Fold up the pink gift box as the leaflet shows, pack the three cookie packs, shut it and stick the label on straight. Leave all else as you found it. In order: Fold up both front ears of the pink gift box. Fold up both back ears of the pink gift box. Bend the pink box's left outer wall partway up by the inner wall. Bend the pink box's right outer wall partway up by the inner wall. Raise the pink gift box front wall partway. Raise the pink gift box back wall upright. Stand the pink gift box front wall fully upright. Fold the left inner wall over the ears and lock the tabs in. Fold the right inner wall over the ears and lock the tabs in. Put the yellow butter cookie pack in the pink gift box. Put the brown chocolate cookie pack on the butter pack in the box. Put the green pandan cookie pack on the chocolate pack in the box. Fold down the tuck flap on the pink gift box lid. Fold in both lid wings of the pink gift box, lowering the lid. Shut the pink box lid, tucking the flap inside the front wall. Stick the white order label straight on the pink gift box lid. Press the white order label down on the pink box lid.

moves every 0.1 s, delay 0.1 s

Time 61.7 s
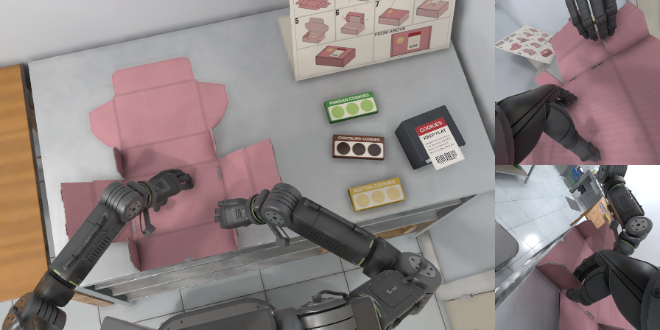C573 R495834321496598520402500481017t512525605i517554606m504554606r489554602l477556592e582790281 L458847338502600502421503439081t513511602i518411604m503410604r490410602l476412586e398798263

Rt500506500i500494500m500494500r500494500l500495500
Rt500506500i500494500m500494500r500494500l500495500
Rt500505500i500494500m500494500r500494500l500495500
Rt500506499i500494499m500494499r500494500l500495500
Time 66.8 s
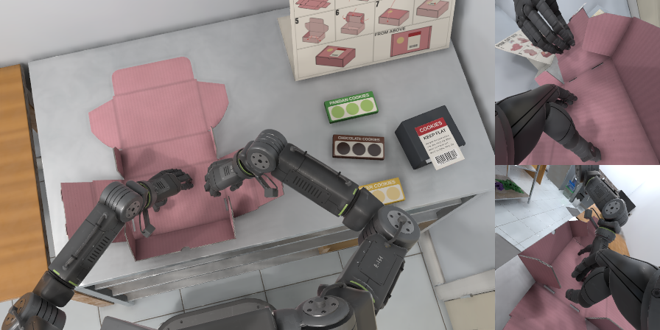C573 R490824338500600499402500479024t513522604i518558606m506558606r489558603l476558592e572782304 L458847338502600503421503439081t513511602i518411604m504410605r490410602l476412586e397798263

R490497552i499501500m498500500e473486530
R488501556e467488529 Lm497502501
R488502556e465485529
R488502556e461484529 L499514499
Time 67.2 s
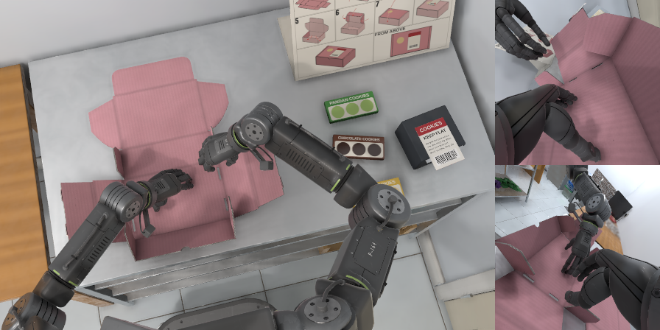C573 R487821353500600500402500478027t513520604i517559605m503559605r490559602l477561592e564777313 L458847338502600503421503439081t513511602i518411604m504410605r490410602l476412586e397798263

R489502557e456483527
R489503554 Lt500495500
R492509538 Lm497502503
R496515519
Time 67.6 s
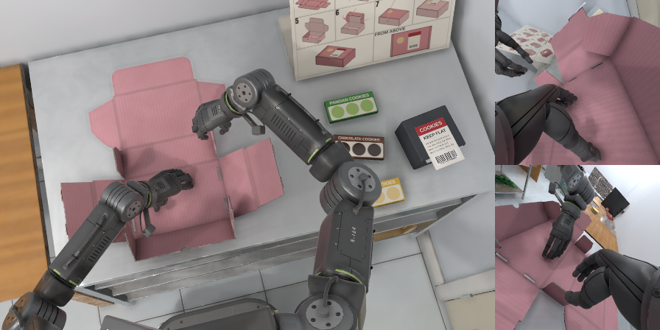C573 R482821372499600499402499478027t513520604i517559605m503559606r490559602l477561592e549771323 L458847338502600502421503439081t513511602i518411604m503410604r490410602l476412586e398798263

R499520506
R501520502
R501515501
hold
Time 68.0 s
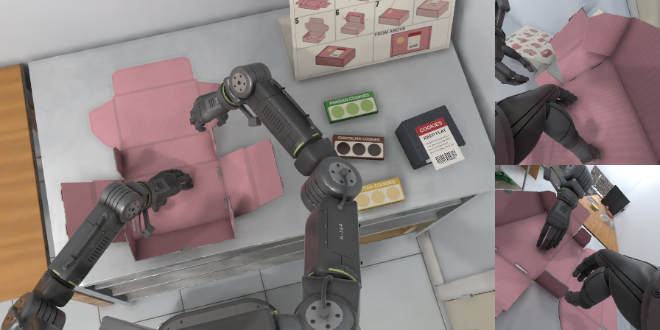C573 R481826376500600500402500478027t513520604i517559605m503559606r490559602l477561592e542772324 L457847338502600503421503439081t513510602i518411604m503410605r490410602l476412586e397798263

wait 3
Lt499495501
hold
R501502501 Lm498503503
hold
Lm498503503
hold
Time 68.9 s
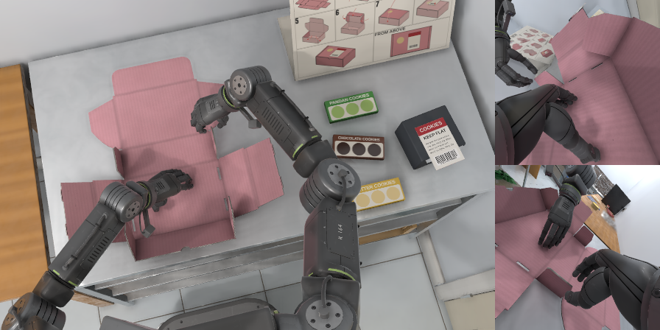C573 R481828376500600500402500478027t513520604i517559605m503559606r490559602l477561592e542772323 L458847338502600503421504439081t513510602i518411604m503410605r490410602l476412586e397798263

hold
Lm497504502
hold
hold
Lt499494501
hold
hold
hold
hold
hold
hold
hold
hold
hold
hold
Lm498504502
hold
hold
hold
Lm498505503
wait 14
Lm498506503
hold
hold
Lt500494501
hold
hold
Lt500495501
Lm498505502
hold
hold
hold
Lt500495501
Lm498504503
Lt500496501
hold
hold
hold
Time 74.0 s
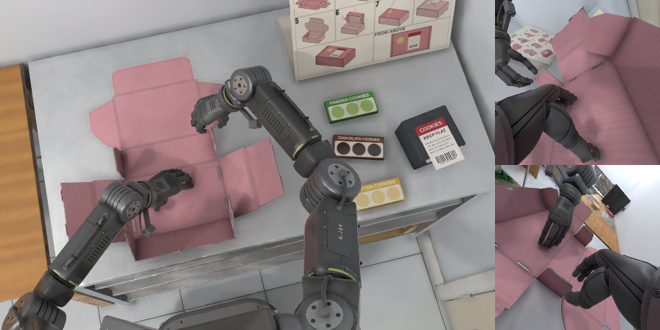C573 R481828376500600500402500478027t513520604i517559605m503559606r490559602l477561592e542772323 L458847338502600503421503439081t513510602i518411604m503411605r490410602l476412586e398798263

R500511501500499500500t500501500i500498500m500498500r500498500
R500521502i500499500m500499500r500496500l500496500 Lm498503502
R500529502t501510498i500495499m500497499
R501529502t500501500i500498500m500497500l500499500 Lt500497500
R501521501t500504499i500497499m500498499l500498500
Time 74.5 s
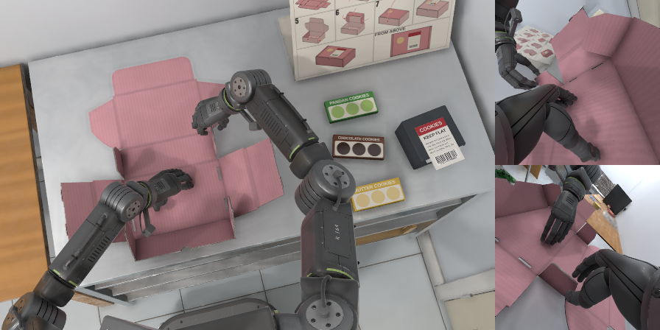C573 R481834376500600500403500477022t513522604i517557605m503557605r490556602l477558592e539774323 L458847338502600503421503439081t513510602i518411604m503411605r490410602l476412586e398798263

Rt501514496i500491498m500495499
Rt500499500i501500500m500499500 Lm497503502
Rt501507498i500496499m500497499
R500501501t499492503i500504502m500502501
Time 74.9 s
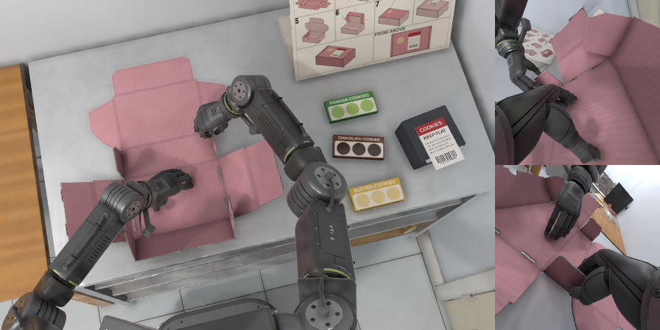C573 R482839376500600500403500477007t514532602i517551604m503553605r490555602l477556592e536775322 L458847338502600503421503439081t513510602i518411604m503411605r490410602l476412586e398798263

Ri500502501
Rt499494502m500501501r500499500l500498500 Lt500496501
Rt500503500i500495500m500495500r500495500l500494500
Rt500505500i500495500r500495500 Lm497502503
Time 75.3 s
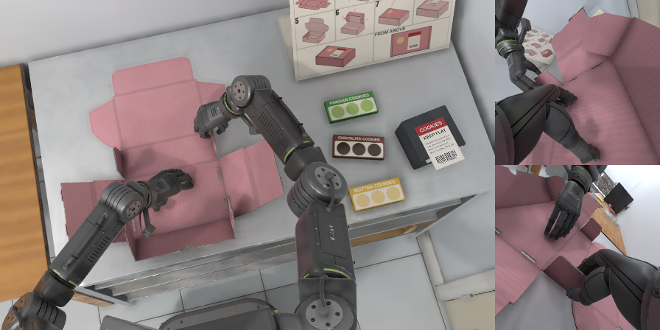C573 R482839376500600500403500477017t513525604i518554605m503554605r490555602l477556592e536775322 L458847338502600503421503439081t513510602i518411604m503411605r490410602l476412586e398798263

Ri500495500m500495500r500495500l500494500
Rt500504500i500494500m500495500r500495500l500494500
Rt500504500i500495500m500495500r500495500l500494500
Rt500504500i500494500m500495500r500494500
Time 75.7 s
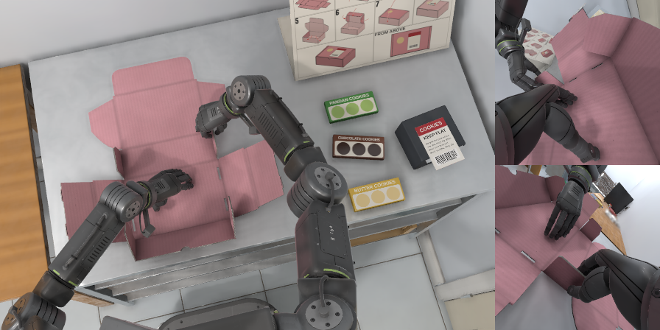C573 R482839376500600500403500477007t513529604i518549605m503549605r490549602l477549592e536775322 L458847338502600503421503439081t513510602i518411604m503410606r490410602l476412586e397798263

Rt500504500m500495500 Lm498502502
Rt501507498i500495498m500498499r500494500l500496499 Lt500497500
Rt502517492i499491495m501497497
Rt503526486i499487493m501495495 Lm497502501
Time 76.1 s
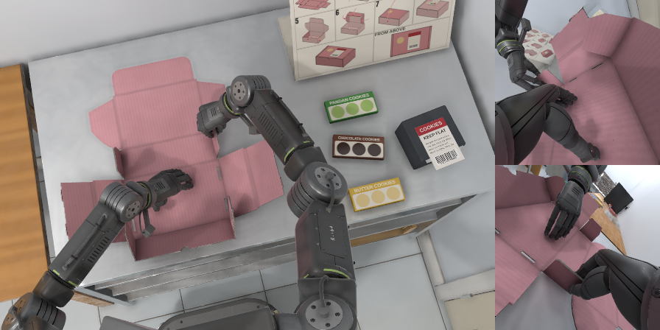C573 R481839376500600500403500477000t513531605i518544606m503544606r490542603l476544592e536775322 L458847338502600503421504439081t513509602i518411604m503410606r490410602l476412586e397798263

Rt503525487m501494496
Ri497485493m500492496 Lt500497501
Rm500493497
Rt502523489
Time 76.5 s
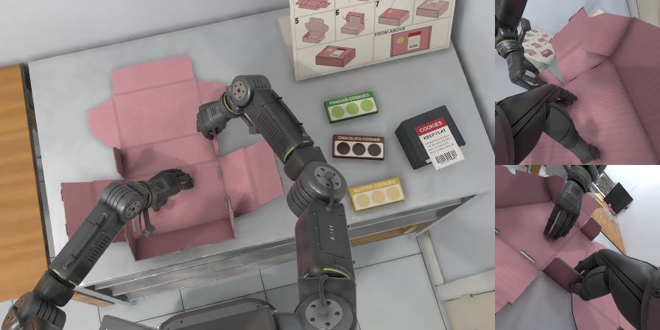C573 R481839377500600500403500478000t514534604i522544605m504545604r490539602l476541591e536775322 L458847338502600502421503439081t513510602i518411604m503410605r490410602l476412586e398798263

hold
hold
hold
R501495497502500500500
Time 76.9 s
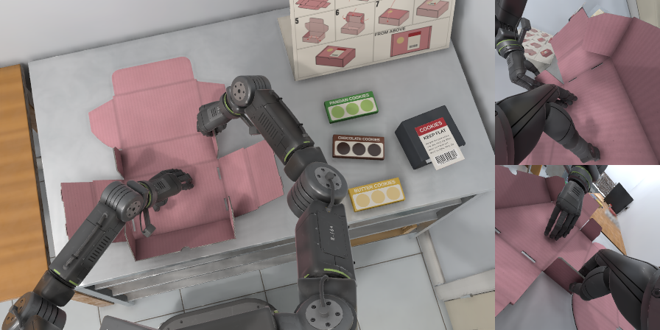C573 R482839376500600500403500477000t513534604i514545605m503545605r490539602l476541591e536775322 L458847338502600502421503439081t513510602i518411604m503410605r490410602l476412586e398798263

R502489492506500501500 Lm498502503
R504485486510500502500 Lt501497500
R506485482514500503500
R506487478516500504500e552504481
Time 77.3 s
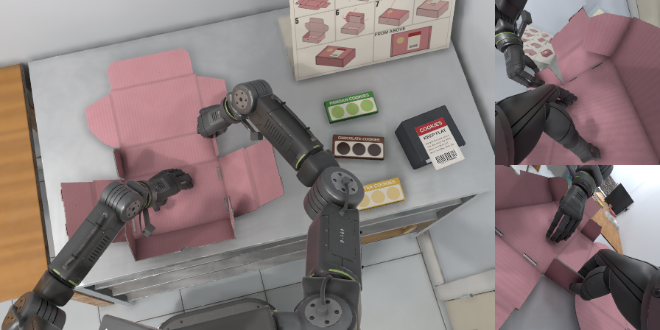C573 R482836374499600508403501477000t512535604i514545605m503545605r490539602l476541591e544777320 L458847338502600503421503439081t513510602i518411604m504410605r490410602l476412586e398798263

R506489475518500505500t503522489i502484493 Lt500497501
R505492473519500505500
R505496472519500505500
R504500471517499504500 Lt500496501m496501502
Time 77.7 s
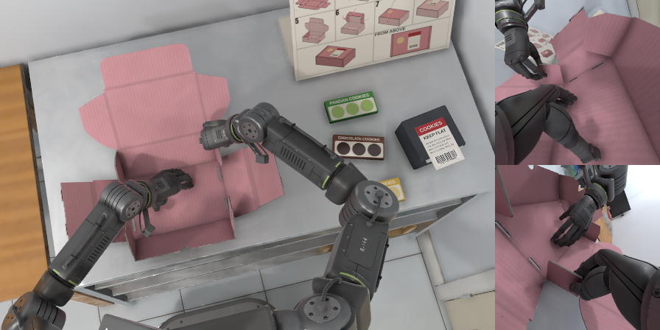C573 R484832367494595531402501478000t513534604i519544605m503545605r490538602l476541591e561778314 L458847338502600503421504439081t513510602i518411604m504411605r490410602l476412586e397798263

R504504471516499504500i497486494
R504508471514499503500
R504511473513500503500
R503514477509500502500i499484492r499504502
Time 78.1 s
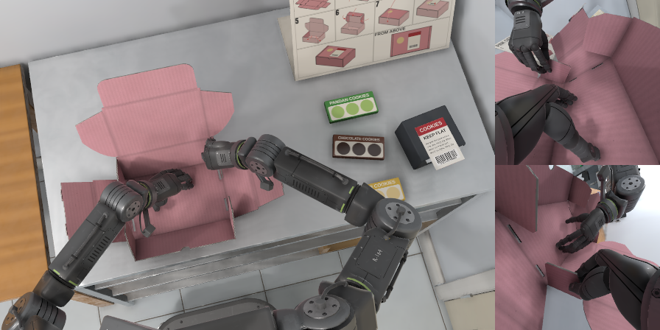C573 R485831358489585551403500477000t513534604i517545606m503545605r490536600l476541591e572780305 L458847338502600503421503439081t513510602i518411604m503410605r490410602l476412586e398798263

R502515482506500501500 Lm497501502
R501513489t502523488m501492496r498508505
hold
Rr497511506
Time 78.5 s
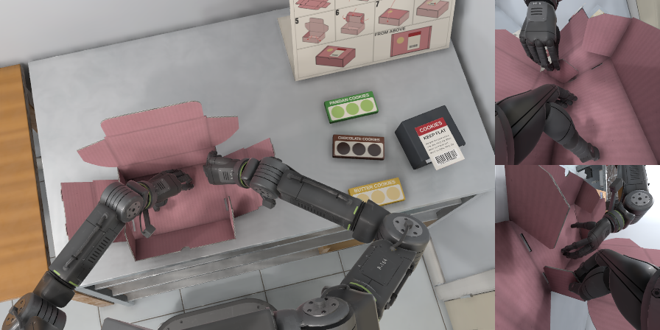C573 R485833353487580559403500478000t513534604i518544606m504544605r491533598l476541591e576782299 L458847338502600503421503439081t512509602i518411604m503410605r490410602l476412586e398798263

hold
Rm500492496r497513506 Lt502498500
Lm498501501
hold
Rt503523488i498483491r497514507
Lm499502502
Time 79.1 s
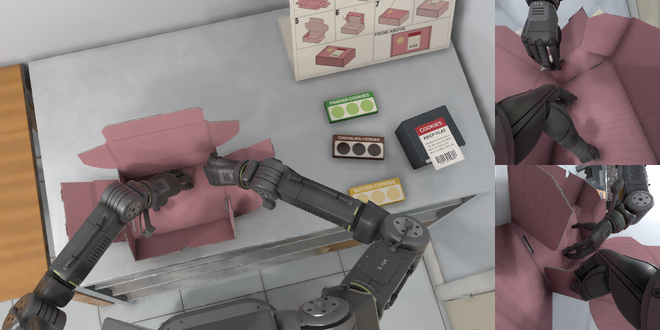C573 R486833353487580558402500478000t513535603i518545606m503545605r491533598l476541591e576783299 L458847338502600503421503439081t512509602i518411604m503410605r490410602l476412586e398798263

Lt503497501
hold
Ri499481491m501491496r496515507
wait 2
Ri498482491r496516508
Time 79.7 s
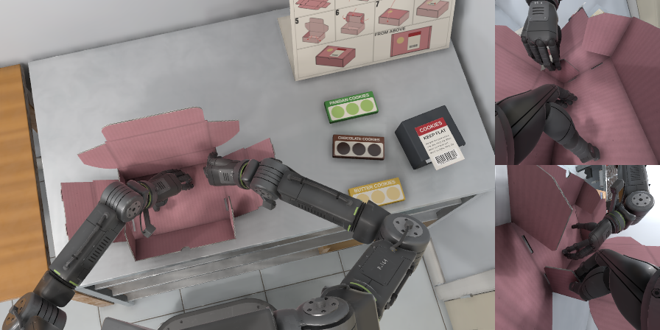C573 R486833353487580558402500478000t513535603i519545606m505545605r491533598l476541591e576783299 L458847338502600503421503439081t513509602i518411604m503410605r490410602l476412586e398798263

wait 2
R499508500t504528484i498478488m499488494r496517508 Lt503498500
R499509499t504529482i499477487m499488493
R498509498r495518508 Lm499502503
R497509497
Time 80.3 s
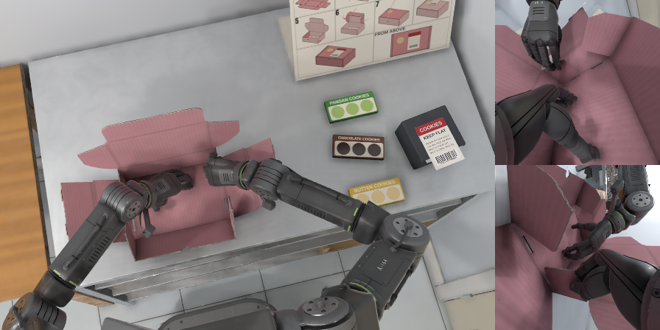C573 R485833352487580559402500478000t513535603i518545606m505545605r491532599l476541591e576783299 L458847338502600503421503439081t513509602i518411604m503410605r490410602l476412586e398798263

R497510497
R496509496t505530482m497487493r495521509 Lt503497501
R497509497
R497509498
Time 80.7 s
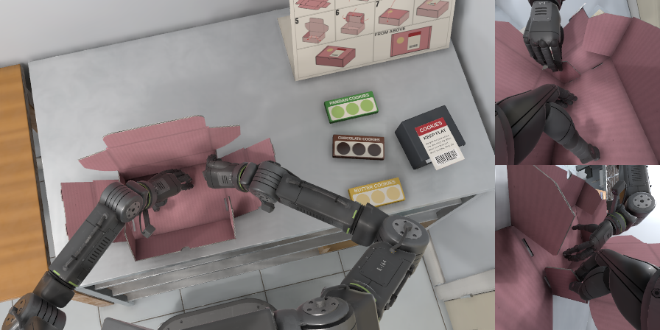C573 R485834351487580559402500478000t514535603i517545606m505544605r491531598l476541591e576784298 L458847338502600503421504439081t513509602i518411604m503410606r490410602l476412586e397798263

R498509499i498476487m500488493r494524510
hold
hold
R499509500i498475486m502489494 Lm498502501
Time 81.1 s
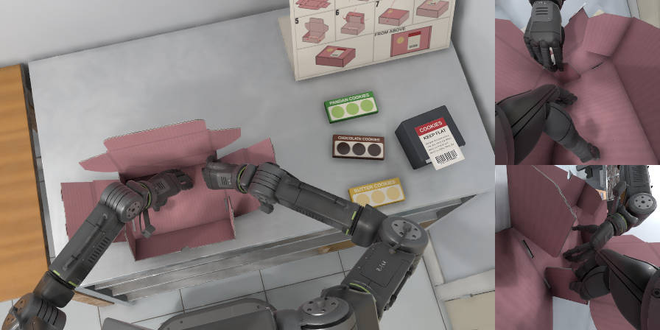C573 R484834351487580559402500478000t514536603i518546606m502544605r491531598l476541591e576784298 L458847338502600503421503439081t513509602i518411604m503410606r490410602l476412586e397798263

R499510500
hold
R499510500497499499500t503529483i498480490m497491496r498508504 Lm499503502
R499509501 Lt504498500
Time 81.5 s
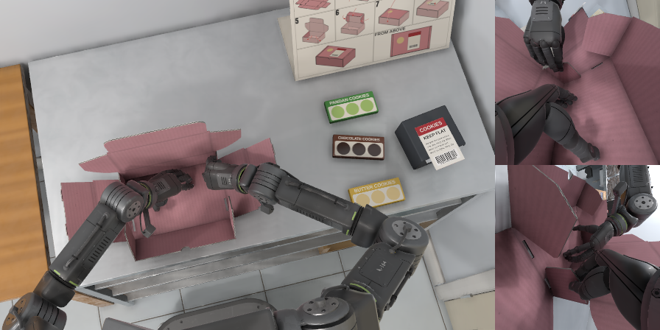C573 R485834351487579559402500478000t514536603i518545606m507544605r492531598l476541591e576784298 L458847338501600503421503439081t513509602i518411604m503410605r490410602l476412586e398798263

R499509501
R500510501
hold
hold
L499497500t502495503i500501500m499504502r500501500
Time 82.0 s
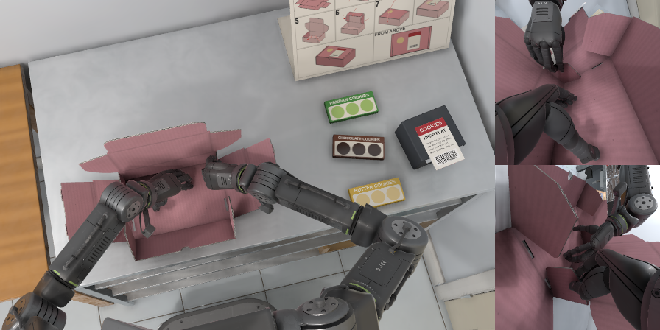C573 R484834351486580559403500477000t514536603i518546606m502544605r492530596l476541591e576784298 L458847338502600503421503439081t513509602i518411604m503410605r490410602l476412586e398798263

L499480500t500484503i500506501m500508500r500507500l500504502
L500464501t499481502i500511501m501514500r500512500l501509504
L498453499t498487500i500514500r500511500
R500509500 L491452492498505501500t499492500i500512500m500511500r500511500
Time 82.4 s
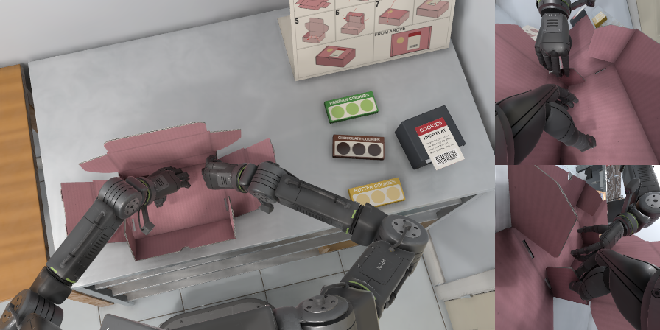C573 R484835351486580559403500477000t514536603i518546606m502544605r492530596l476541591e576784298 L458839338500600501421501439061t513493605i518420605m503420605r490419603l477418589e396797264

L483455485497511501500t500492500i500512500m500512500r500511500l500507502
L478457480497515500500t500491500i500513500m500512500r500511500l500511502e467475503
L474461477496516500500t500492500i500512500m500512500r500511500l500515502e459465503
L467474473496517500500t500495499i500504500m500502500l500510501e456463495
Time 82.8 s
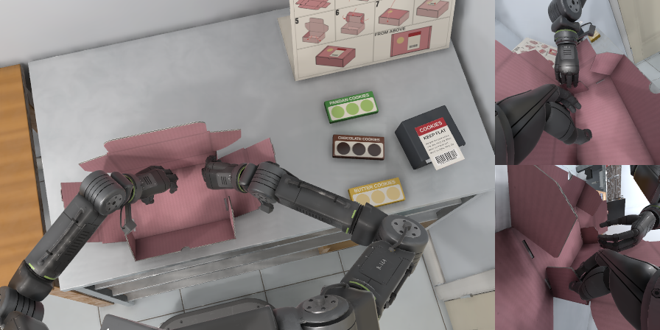C573 R484835351486580559403500477000t514536603i518546606m502544605r492530596l476541591e576784298 L452823332499600499414499449036t513484605i517436605m504434605r490432603l477429591e388791265

L460489471496517500500t502479494i500510498m500506499r500507500l500507500e460469484
L455500469496516500500t500499500i500502500m500504500r500504499l500502500
L456506469496515500500t501493498i500506499m500505499l500502500
L469512478497511500500t499509502i500497501m500502500r500501500
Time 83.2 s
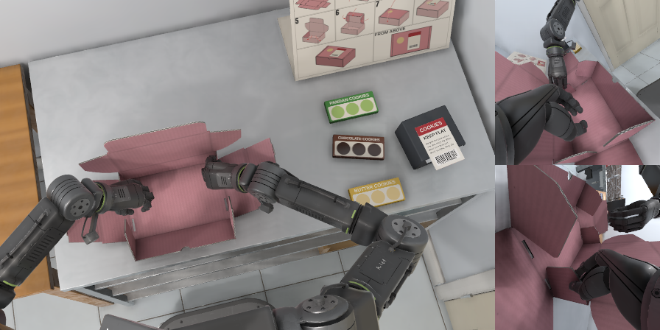C573 R484835351486580559403500477000t514536603i518546606m502544605r492530596l476541591e576784298 L438819322498600495406497467019t513473603i517443605m504440605r490440602l477438592e374780261

L484517489
L495514497
hold
hold
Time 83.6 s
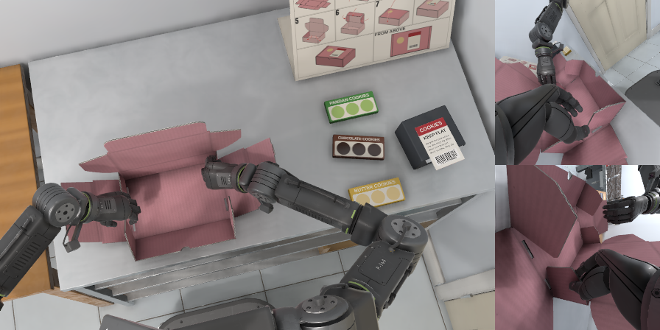C573 R484835351486580559403500477000t514536603i518546606m502544605r492530596l476541591e576784298 L433823318498600493404496474025t512479604i518441605m504442605r490441602l477439592e371778255

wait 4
L500501501
hold
hold
hold
L500508501500500499500t500496500i500504500m500504500r500504500l500504500
L501515501t501491499i500505499m500502500l500505500
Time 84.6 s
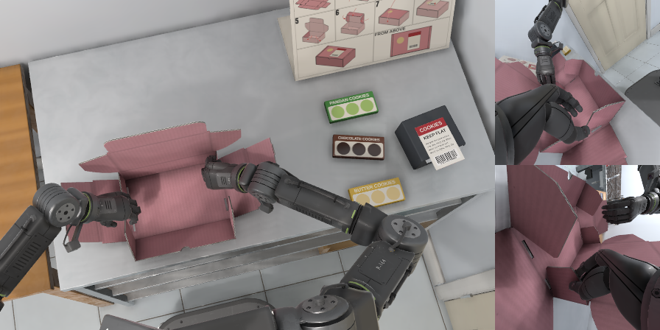C573 R484835351486580559403500477000t514536603i518546606m502544605r492530596l476541591e576784298 L432824318498600493404496474026t512480604i518441605m504442605r490441602l477439592e371779255

L501520500500500498500t500499500i500502500r500502500l500501500
L502521500501501498500t500495499i500503499m500501500r500501500l500502500
L502522500t501485495i500509498m500505499
L502520500501500499500t500499500i500501500m499500500
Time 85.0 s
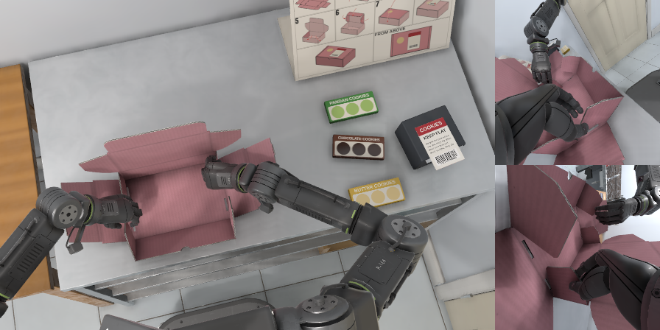C573 R484835351486580559403500477000t514536603i518546606m502544605r492530596l476541591e576784298 L433830318500600494403499474016t513474604i517446605m504444605r490444602l477442592e372781254

L501515500501500499500t501492498i500504499m500503499
Lt499509503i500495502m500499501
L500502501i500497501
hold
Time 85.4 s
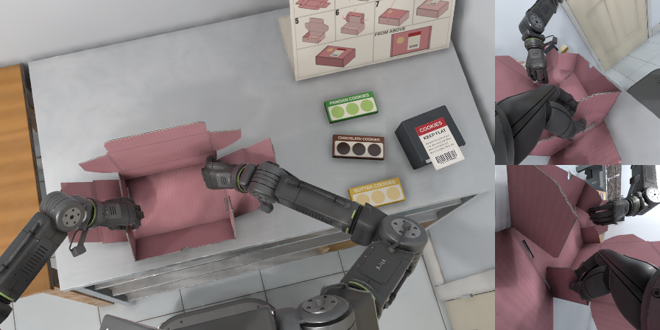C573 R484835351486580559403500477000t514536603i518546606m502544605r492530596l476541591e576784298 L433835318501600495403500474007t513468602i518449604m503447604r490445602l477444592e373783253

hold
hold
hold
Lt500495500i500505500m500505500r500505500l500506500
hold
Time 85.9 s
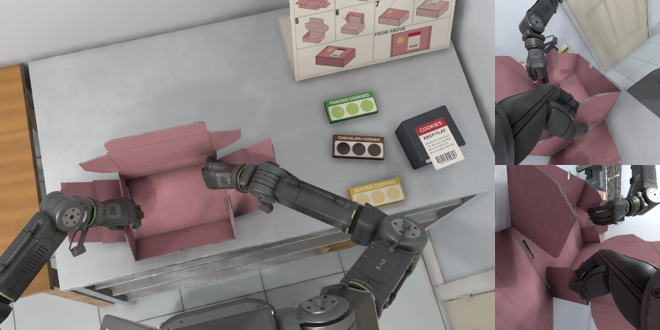C573 R484835351486580559403500477000t514536603i518546606m502544605r492530596l476541591e576784298 L433835318501600495403500474017t512475604i518446605m503446605r490445602l477444592e373783253

Lt500495500i500505500m500506500r500506500l500506500
Lt500495500i500505500m500506500r500506500l500506500
Lt500495500i500505500m500506500r500506500l500506500
Lt500495500i500505500m500506500r500506500l501505500
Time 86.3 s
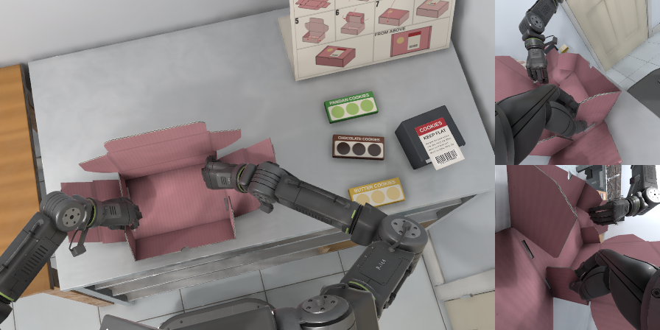C573 R484835351486580559403500477000t514536603i518546606m502544605r492530596l476541591e576784298 L433835318501600495403500474005t512470605i518452605m503452606r490451603l476451592e373783253

Lt500498500m500501500r500506500l501504500
Lt502486494i500506497m500504497r500505500l500504499
Lt504474486i499512493m501507495
Lt505467480i498517491m501510494
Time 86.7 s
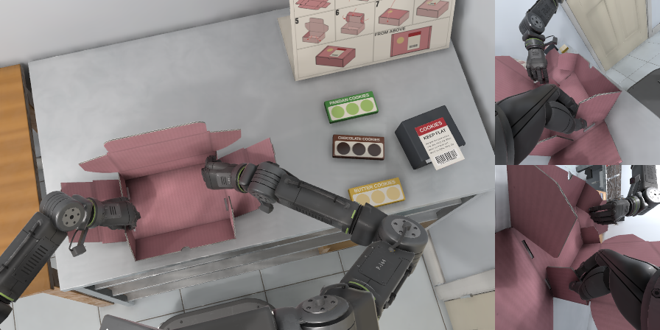C573 R484835351486580559403500477000t514536603i518546606m502544605r492530596l476541591e576784298 L433835318501600495403500474000t512467605i518455606m503455606r490458603l477457592e373783253

Lt504469482
Lt504471483i498518491m500512494
hold
hold
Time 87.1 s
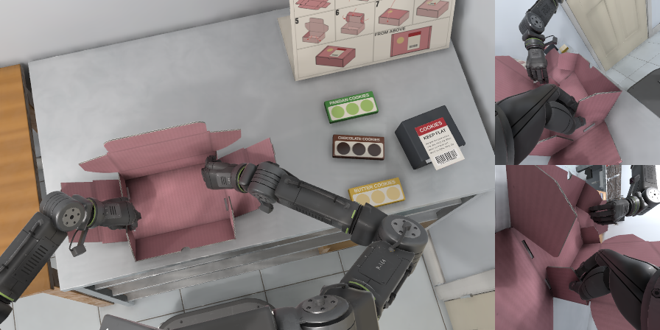C573 R484835351486580559403500477000t514536603i518546606m502544605r492530596l476541591e576784298 L433835318501600495403500474000t513465604i519455605m503454605r490460603l476459591e373783253

L499506507499500500500
L499512514498500500500
L500515517
L501516516
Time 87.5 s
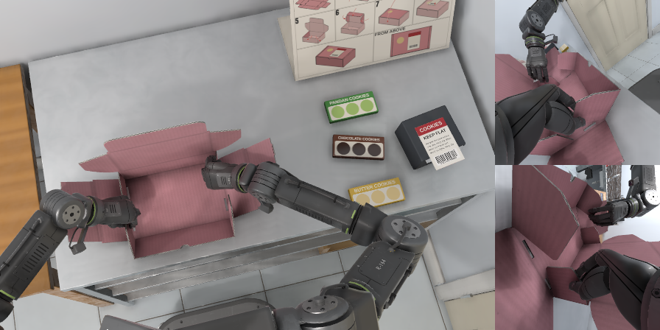C573 R484835351487580559403500477000t514536603i518546606m502544605r492530596l476541591e576784298 L433836320502600494403500474000t512465604i518456605m500455605r490460603l476459591e374783255

L502516513m504513493r500501499
L501517512
L501517510
L501516508i498516492m504515491l500501500
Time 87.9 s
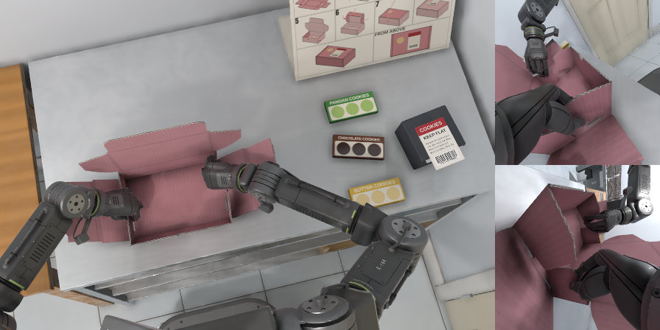C573 R484835351486580559403500477000t514536603i518546606m502544605r492530596l476541591e576784298 L433841324502600493403500475000t512465604i518456605m500454606r490460602l477459591e378786259

L501513506
L500510504
L500507503
L500505502
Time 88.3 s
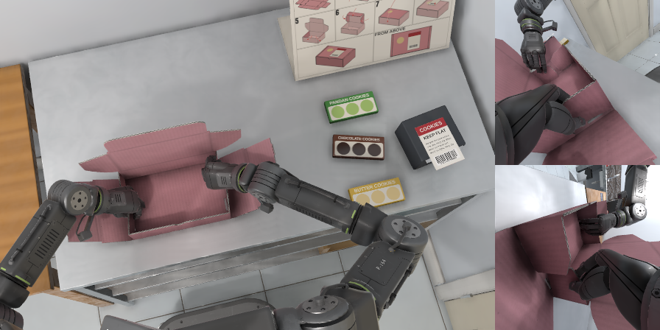C573 R484835351486580559403500477000t514536603i518546606m502544605r492530596l476541591e576784298 L434845326502600493403500475000t512465603i519456605m504453607r490460602l477459591e380787261

hold
hold
hold
hold
R502510500505500501500t503524487i498482492m502493496
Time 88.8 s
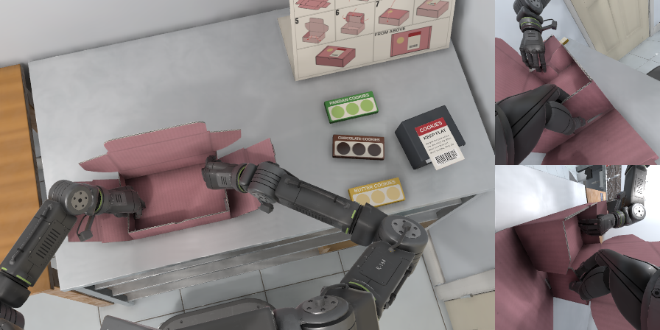C573 R484835351486580559403500477000t514536603i518546606m502544605r492530596l476541591e576784298 L434845326502600493403500474000t512465603i519456605m504453607r490460602l477459591e381787261

R504511499513500503500t502520490i498484493m502494497
R505511499519500504500t501517492i499486494m502495497
R506511499521500504500t501514493i499486494
R505510499521500504500t501513495i498487495m500494498 Lt506472484m500516490
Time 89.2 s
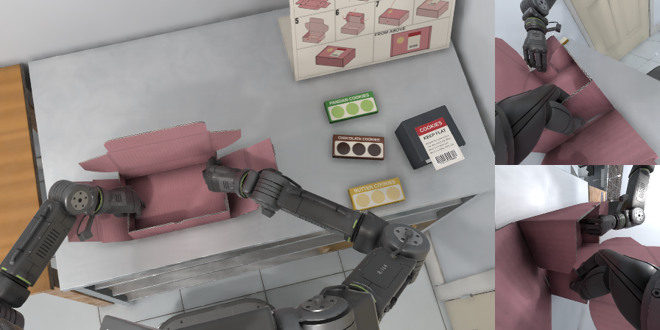C573 R485835351484571569403499478000t513537603i518547606m503546606r491532598l476541591e577787293 L434845326502600493403500474000t512465603i519456605m504453607r490460602l477459591e381787261

R505510499520500503500t501511495i498488495m500494497
R505509500514500502500t502510496
hold
R503506501502501499500t503509497i499488496r499504502
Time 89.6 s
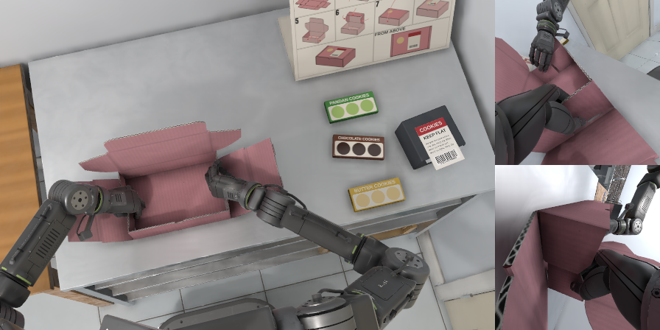C573 R486835351480552583403499477000t512537602i518547606m503547606r491534599l476541591e577793283 L434845327502600493403500474000t512465604i519456605m504453607r490460602l477459591e381787261

Ri498489496
hold
hold
R501506501500500499500t503512495i499487495r499503502
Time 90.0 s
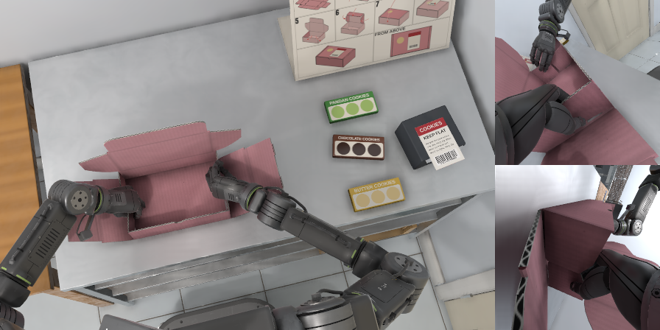C573 R486836351480550584403499478000t512537603i517547606m503547606r491534599l476541591e577793281 L434845327502600493403500474000t513465604i519456605m504453606r490460602l477459591e381787261

R501507500502500500500t504520490i499482493m501490495
R501508500504500500500t504522488i499481492m501489495
R499509500506500500500i499481491
R497509499506500500500t505522488m500489494
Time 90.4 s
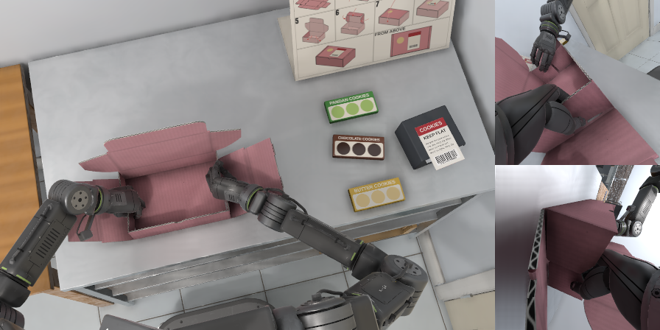C573 R486836351480547586403499477000t512538603i518547607m504547606r490535600l476541591e577794280 L434845327502600493403500474000t513465604i519456605m504453606r490460602l477459591e381787261

R495509499506500500500 Lt507472484m500517489
R494508498506501501500t505522488m501489495r499504503
R494508498506501500500
R494509498506501500500
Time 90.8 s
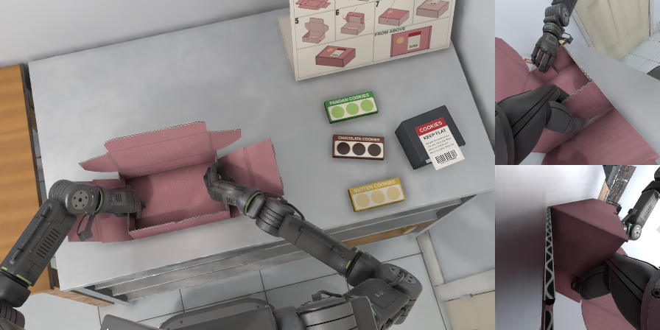C573 R485836351479539590403499477000t512538602i516548606m504547606r490534600l476541591e574797276 L434845327502600493403500475000t513465604i519456605m504453606r490460602l477459591e381787261

R496508498505500500500
R498508498
hold
hold
